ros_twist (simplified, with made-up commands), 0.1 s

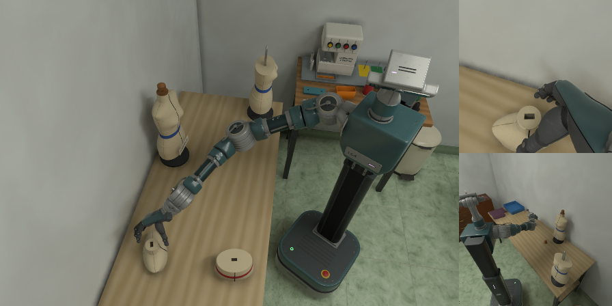R 748 -437 902, 43 27 -86, 53 -85 0, 95, tips 15 -10 124, 21 96 126, 4 104 125, -13 103 121, -28 98 106. Base. Camera 982 147 2113, -48 -41 -78, -66 76 0

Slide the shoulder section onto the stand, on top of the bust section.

twist: {linear: {x: 0.019, y: 0.017, z: -0.052}, angular: {x: 0.00, y: 0.00, z: 0.00}}
gripper: {position: 0.078}
thumb: {thumb_x: 0.000, thumb_y: 0.000, thumb_z: 0.000}
index: {index_x: 0.000, index_y: -0.044, index_z: 0.003}
middle: {middle_x: 0.000, middle_y: -0.039, middle_z: -0.001}
ring: {ring_x: 0.000, ring_y: -0.047, ring_z: -0.003}
little: {little_x: 0.001, little_y: -0.051, little_z: 0.014}
cmd_vel: {linear: {x: 0.000, y: 0.000}, angular: {z: 0.00}}
